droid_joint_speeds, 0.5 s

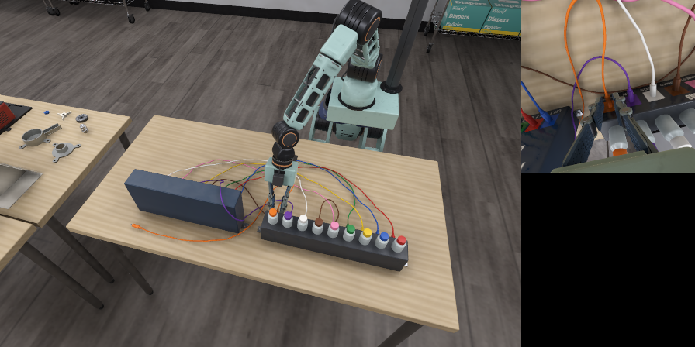R joints 12 40 -17 104 40 27 -57, 558 -209 62, 29 -1 -96, 1 100 -1, 22. Torso joints 330. Base. Camera 1142 -84 936, -63 -19 -75, -26 97 -3

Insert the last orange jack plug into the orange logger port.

[-0.32, -0.28, -0.36, 0.12, -0.12, 0.16, 0.66, 0.84, 0.000, 0.000, 0.000, 0.000]
